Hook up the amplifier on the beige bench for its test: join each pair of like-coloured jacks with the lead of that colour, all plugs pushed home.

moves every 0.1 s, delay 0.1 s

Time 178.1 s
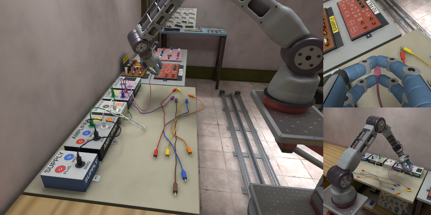C529 R493592517527576559582514444000t518496645i518505646m482508647r482493647e543480457

R488487502488508513500
R488490501487508513500
R488492502487508513500
R487494502488508513500
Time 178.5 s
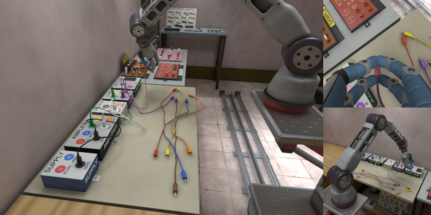C529 R488587516519589542572517432000t518496645i518505646m482508647r482493647e548476461

R487495503488508513500
R486497502488508513500
R486498503488508513500
R486500503488508513500
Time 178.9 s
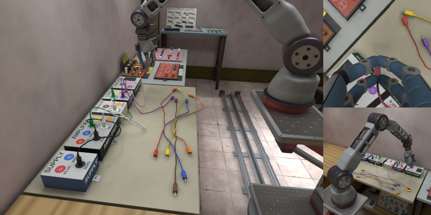C529 R482586517505597525560517422000t518496645i518505646m482508647r482493647e551476466

R486501504488508513500
R485503504487508513500
R485504504487508513500
R484506505488509513500
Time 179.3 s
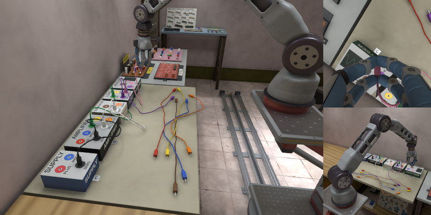C529 R476586518489599508548512413000t518496645i518505646m482508647r482493647e553477472

R484507504488509513500
R485508505488508513500
R486508506490507512500
R487509507492506510500
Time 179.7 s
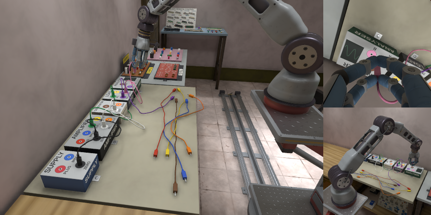C529 R469589519472596494536504407000t518496645i518505646m482508647r482493647e553481478

R488508506494504507500
R490507507496502504500
R493504504498501502500
hold
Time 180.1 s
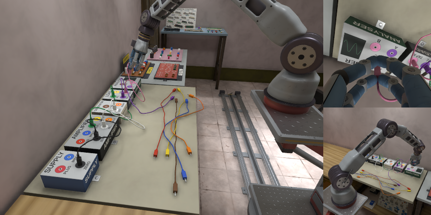C529 R464592522464592488531500405000t518496645i518505646m482508647r482493647e552485481

hold
hold
R503505501
R506509502
R508514502
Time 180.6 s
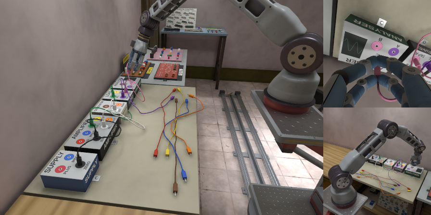C529 R464593522463592488530500405000t518496645i518505646m482508647r482493647e552486482

R506515502
R505515502
R503513501
R502511500
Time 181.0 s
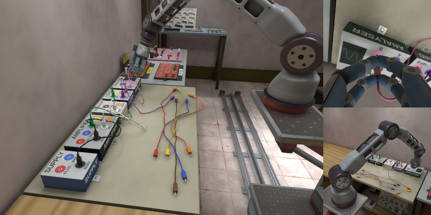C529 R467599523463592488530500405000t518496645i518505646m482508647r482493647e551488484

R500509500
R500506500
R500506500
R500507500
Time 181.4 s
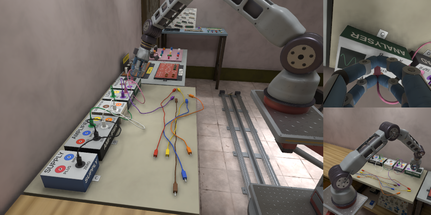C529 R467603523463592488531500405000t518496645i518505646m482508647r482493647e551489484

R500507500
R500506500
hold
hold
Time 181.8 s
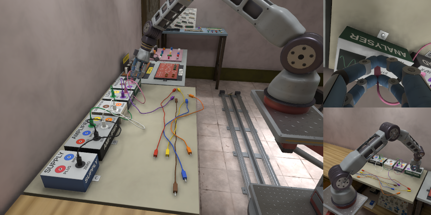C529 R467604523463592488530500405000t518496645i518505646m482508647r482493647e550490485

hold
R500505500
R500508499
R500510499
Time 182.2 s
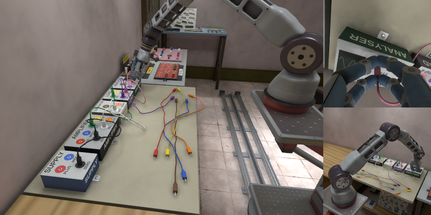C529 R467605523463592488530500405000t518496645i518505646m482508647r482493647e550490485

R499512499
R499514499
R499516498
R499515499
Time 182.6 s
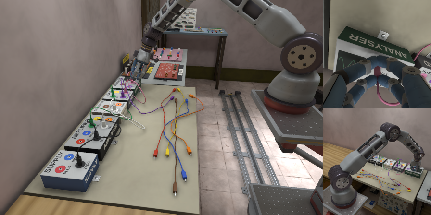C529 R467606523462592488531500405000t518496645i518505646m482508647r482492646e550491485

R500513499m500453461
R501514499
R501514500
R502513499
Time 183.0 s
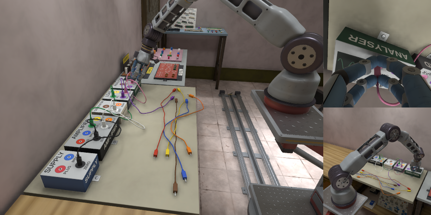C529 R467606523461591488531500405000t518496645i518505646m482508647r482492647e550491485

hold
R500514498
R498513498
R499509499
R499505500
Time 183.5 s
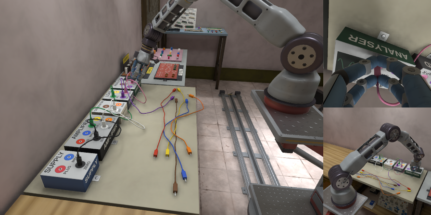C529 R467606523462592488531500405000t518496645i518505646m482508647r482492647e550491485

R500504500
hold
hold
R499503500t500528480i500458466m500457466r500542466
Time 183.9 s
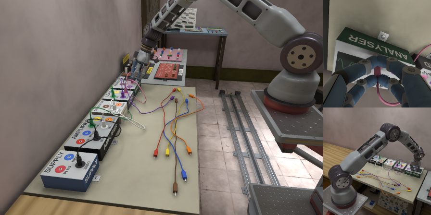C529 R467606523463592488531500405000t518496645i518505646m482508647r482492647e550491485

R499502500t500513491i500477484m500474484r500525484
Rt500494499i500503497m500500497r500500497
R500501500t500487501i500513500m500510500r500490500
R500499500m500511501r500488501
